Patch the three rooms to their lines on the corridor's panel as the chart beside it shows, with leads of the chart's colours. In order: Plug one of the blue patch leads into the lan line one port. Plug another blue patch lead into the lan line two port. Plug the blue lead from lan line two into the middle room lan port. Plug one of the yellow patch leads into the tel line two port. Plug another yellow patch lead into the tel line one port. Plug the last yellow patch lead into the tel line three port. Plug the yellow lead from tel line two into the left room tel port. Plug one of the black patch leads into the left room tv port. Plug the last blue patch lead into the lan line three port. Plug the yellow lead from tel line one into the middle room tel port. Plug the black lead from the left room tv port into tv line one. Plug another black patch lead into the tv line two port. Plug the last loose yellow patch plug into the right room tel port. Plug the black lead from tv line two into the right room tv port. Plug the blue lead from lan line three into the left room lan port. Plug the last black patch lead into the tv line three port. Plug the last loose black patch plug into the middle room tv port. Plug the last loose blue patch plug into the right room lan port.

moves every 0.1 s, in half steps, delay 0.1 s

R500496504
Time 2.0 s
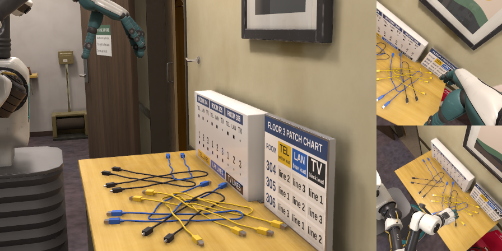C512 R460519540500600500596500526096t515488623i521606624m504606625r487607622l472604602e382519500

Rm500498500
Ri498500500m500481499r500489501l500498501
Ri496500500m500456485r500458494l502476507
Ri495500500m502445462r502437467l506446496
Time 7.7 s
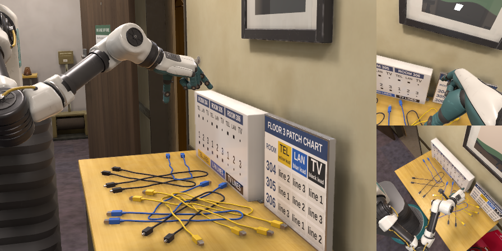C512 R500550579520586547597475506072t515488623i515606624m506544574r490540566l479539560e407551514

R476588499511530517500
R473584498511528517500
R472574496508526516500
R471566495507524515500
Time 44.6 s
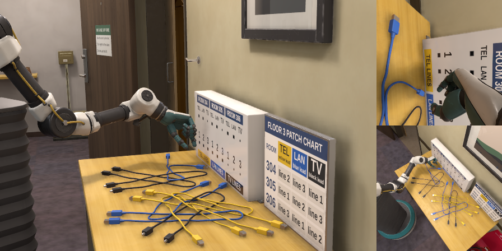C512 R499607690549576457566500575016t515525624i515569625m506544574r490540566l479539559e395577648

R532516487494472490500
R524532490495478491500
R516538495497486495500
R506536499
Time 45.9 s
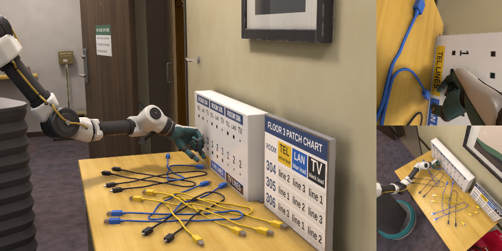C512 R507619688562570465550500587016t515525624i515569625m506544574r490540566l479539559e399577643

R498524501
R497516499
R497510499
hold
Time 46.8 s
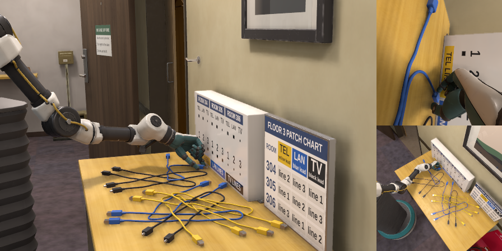C512 R507626688562570465549500587012t515527624i515566626m506544574r490540566l479539559e399577644

Rt500505501i501494500
Rt500502499i501495498
Rt501512495i502485494m500500498r500500498l500501498
Rt502518493i503480492m500500497r500500497l501500497
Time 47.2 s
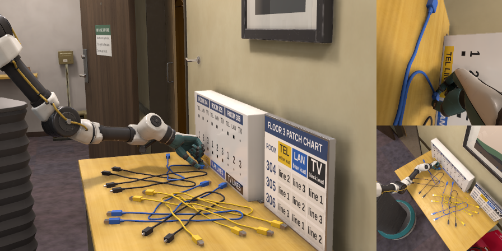C512 R507626688562570465549500587004t515532624i516559625m506544574r490540566l479539559e399577644

Rt501512496i502489496m500500497l501501497
R496496500t501511497m500500497r500500497l501501497
R492488498m500500497r500500497
R482478494m500500497r500500497l500500498
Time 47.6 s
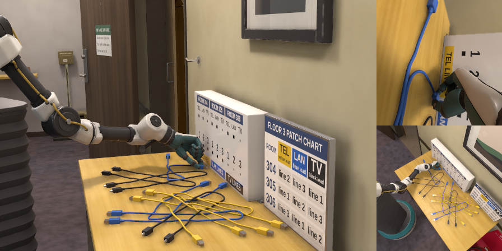C512 R507626688562570465550500587003t515533624i516558625m507544570r491540562l479540556e399577644

R468464489m500500497r500500497l500500498
R453458485
R452458480m500500497r500501497l500501498
R461462479t502514495i502487495m500500497l500501498
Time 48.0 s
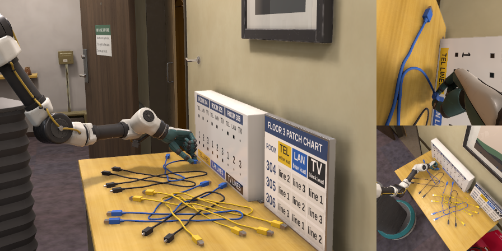C512 R500619686562570465549500587003t515533624i516558625m507544567r491540559l479540553e394581640

R477476486t502517494i503484494m500500497r499501498
Rt501511497i501489497m500500497r499501499l500501499
Ri501489496m500501498
Rr500501499
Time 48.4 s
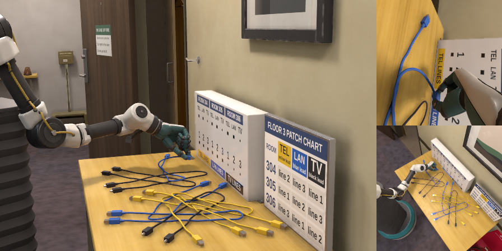C512 R496616683562570465549500587003t515533624i516558625m507545563r490541557l478542551e390583635

Rr500502499
R497492499500498500500
R495484496500492500500
R495480491500486500500
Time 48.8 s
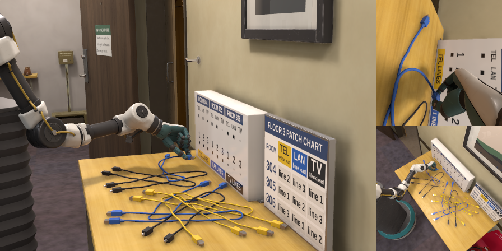C512 R496615684562570466548500587004t515533624i516558625m507545562r490543556l478542551e390583635

R493480488503480501500
R492480486503474501500
R491480485502470503500
R489482483502466503500
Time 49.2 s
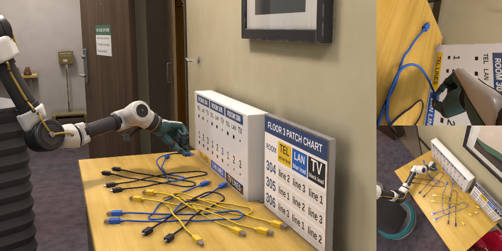C512 R495612681567571478532499595004t515533624i516558625m507545562r490543556l478542551e391584626

R491484482502466503500t502513496i502488496
R494486483502466503500
R498488482502466503500t502516495i503485495
R502492485502466503500t501513495i502487495
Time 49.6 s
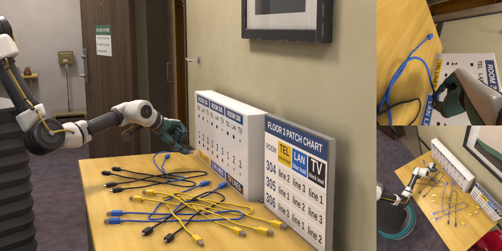C512 R495610679568573494511498599003t516533624i516558625m507545562r490543556l478542551e395582615

R507494484502466503500t501515495i502485494
R513494487500466504500t501510497i501489496
R524498490500466504500t501513496i502486495
R536502497502470503500t501516494i503483493
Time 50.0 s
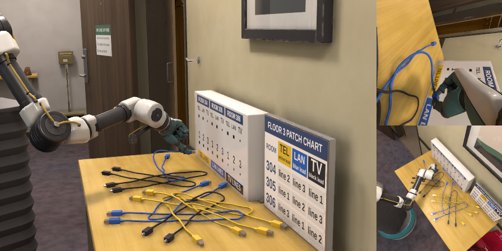C512 R497609676566574510487498599003t516533624i516558625m507545562r490543556l478542551e402576605

R546504502501478502500t502519493i504481492
R546504507501486502500t501517494i503483493
R539504509t501513496i501486495
R524502509t501510497i499489496
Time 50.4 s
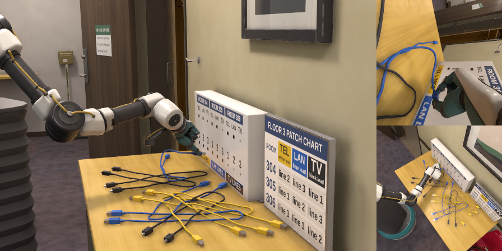C512 R506611677563575520474497596003t516534623i517558625m507545562r490543556l478542551e412570608

R509500504
hold
hold
hold
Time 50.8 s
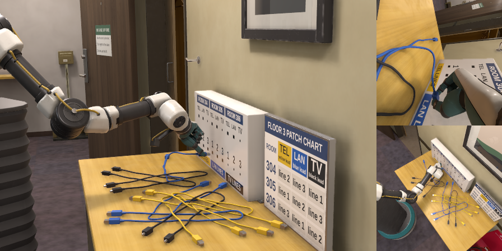C512 R509611677563575520473497596003t516533624i516558625m507545562r490543556l478542551e414568612

hold
R497496502
R497496502499498498500
R502494503497494492500
R506494506496490486500
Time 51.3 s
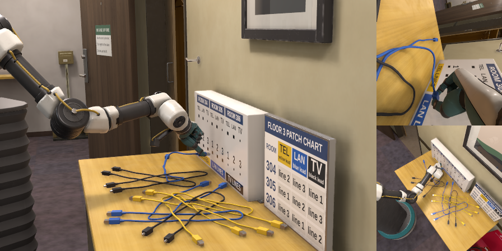C512 R509611678564574520473497596003t516533624i516558625m507545562r490543556l478542551e414568612

R508494505498492489500
R504496502500496496500
R504496502
R506496501
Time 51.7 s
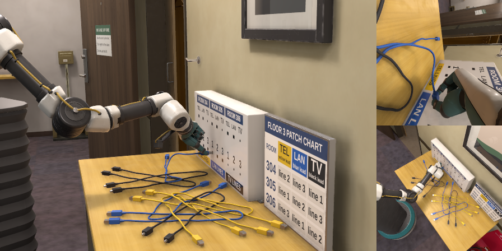C512 R511611678567571522468500595003t516533624i516558625m507545562r490543556l478542551e415568614

R506496501
R506496501500498500500
R506496501500496500500
R508496502499496498500t499513496i502486495
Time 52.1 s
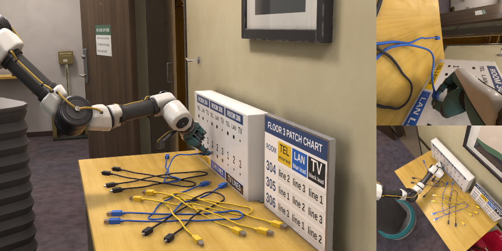C512 R512611679567571523467500595003t517533624i516558625m507545562r490543556l478542551e416567615

R507496500t499516494i503483493
R504498500500498500500t500518493i504480492
Rt500521492i504478490
Rt500523491i504475488
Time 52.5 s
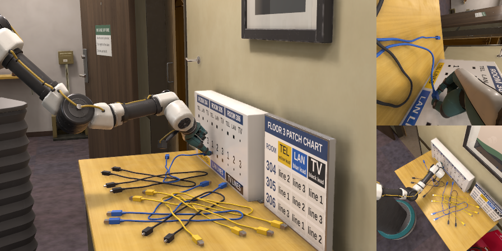C512 R513611679566571524465500594002t517534623i518558626m507545562r490543556l478542551e418566616

Rt500524490i502474487
hold
hold
hold
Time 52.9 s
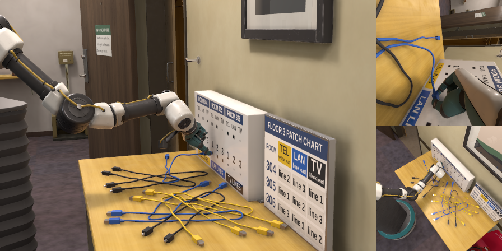C512 R513611679566571524465500594002t517534623i516558625m507545562r490543556l478542551e418565616

R501496502t500513496i502487495
R499496503500500500500t500499500i500499500
R499496503498502504500t500498500i500502500
R497496502498506508500t500497500i500502500
R490498499496510512500
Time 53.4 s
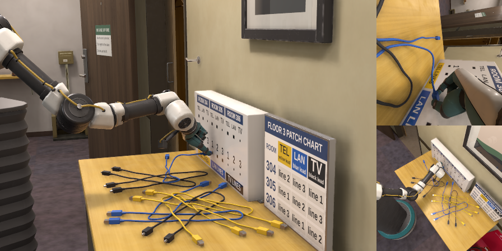C512 R513611679566572524466500594005t517532624i516560626m507545562r490543556l478542551e418565617

R479498497497510514500
R472496494496508512500t500501500
R471494492497506507500t500501500
R481496495498504504500i500502500m500500501r500500501l500500501
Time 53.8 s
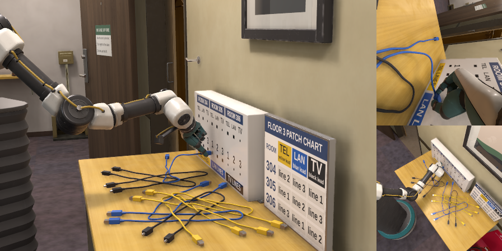C512 R510612678560578518472500596007t517531623i516561625m507545562r490543556l478542551e417567616

hold
Rt499499501m500499505r500498503l501498503
Rt499498501m500498507r500499503l500499503
Rm500499504r500497504l500498505
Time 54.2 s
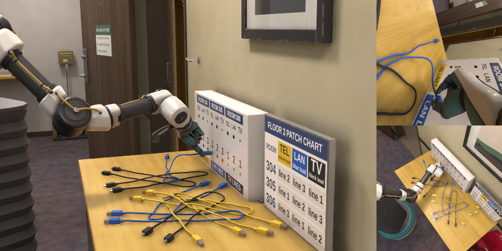C512 R508612677559579516473500596007t517532624i516563625m507545564r490542558l478541552e416568615

Rt499504500i500495500m499500507r500499507l500499506
R498494501t499505500
R501494502t499505500i500494500
Rt500504500i501494500
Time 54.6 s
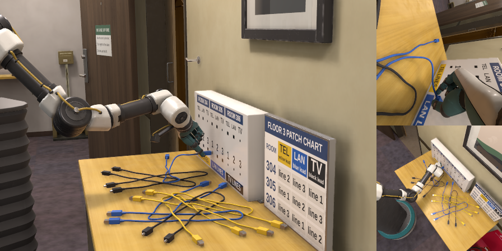C512 R508612678559579516473500596003t515533624i516560626m506544573r490540565l478539559e416568615

Rt500504499i501495499
R501496502t501517494i503483493m500500498r500500498l501500498
R503496501t502523490i504478489m500500497r500500497
R504496500t502524490i504477489l501500497
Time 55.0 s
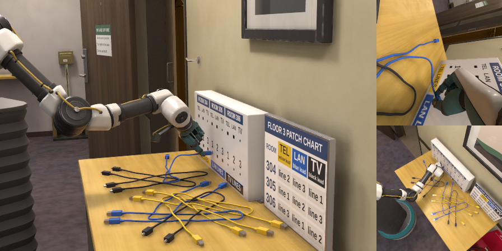C512 R508612678559579516473500596000t516536624i517556625m506544574r490540565l478539559e416567616

R511494498502500499500i504478489m500500497r500500497
R516494499t501523490i504477489m500500497r500500497l500500498
R520492502t501524489i504476488m500500497r500500497l500500498
R521494503t501525489i504475487m500500497r500501497l500500498
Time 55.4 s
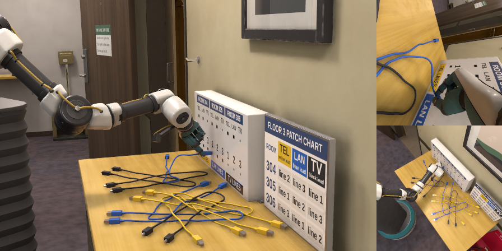C512 R509612677559579517473500596000t517539623i517554625m506544570r490540562l479540556e417567616

R519496505t502526488i504474486m500500497l500501498
R521494503t501527488i504473486m500500497l500501498
Rt502528487i505472485r499501498
hold
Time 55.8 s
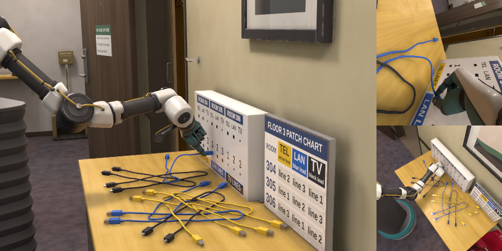C512 R510612678558580517473499596000t517539623i517554625m506544566r490541559l478540554e418565618

Rt502530485i505470483m500500498l500501498
Rt502531484i505469482r500501499
Ri506468482
Ri505468482r500501499
R511496503501502497500t501522490i503478489m500500502r500500501l500500501
R503496501500500500500t499502498i500498497m500500504r500497504l501497503
R500496500t498488501i498512500m500500507r500499505l501497506
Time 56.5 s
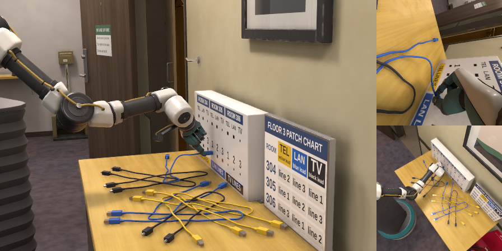C512 R510611678558580517472499596000t517539623i517554625m506544564r490543557l478542551e418565618

R497494499t498485501i498514501m500500505r500499504l501499506
R488482500t497484501i497515501l500500504
R477470498t498493501i498507501m500500502r500500502l500500503
R470460493t500499500i500501500m500500502r500500502
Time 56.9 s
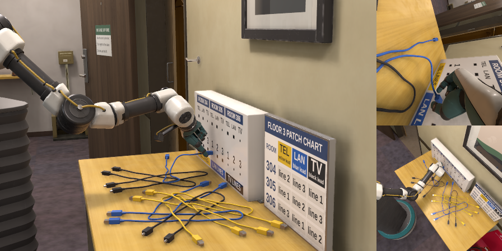C512 R510611678558580517472499596015t515526624i515568625m506544570r490541562l479539558e418566616

R469458491t500502500i500498500m500500502r500500502
R478470495m500500502r500500502
Ri500498500m500500502r500500502
hold
